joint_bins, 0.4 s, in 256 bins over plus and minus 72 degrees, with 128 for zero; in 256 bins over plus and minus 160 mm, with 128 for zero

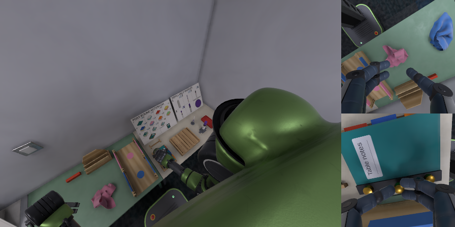R joints -11 -13 85 -20 -34 -150, 408 -177 812, 0 1 -100, -99 11 0, 9, tips 0 -14 128, 12 12 131, -12 13 131. L joints 13 -11 129 -26 -87 -143, 402 341 1084, 0 0 -100, 57 82 0, 32, tips 0 25 145, 12 -24 147, -12 -24 147. Torso joints 813. Base. Head -39 50. Camera 92 -48 1814, 50 -40 -77, -62 -78 0

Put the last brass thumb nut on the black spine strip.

128 128 127 128 128 128 0 128 128 128 128 128 128 128 128 128 128 128 128 128 128 128 64 128 128 128 128 128 128 128 128 128 128 128 128 128 128 128
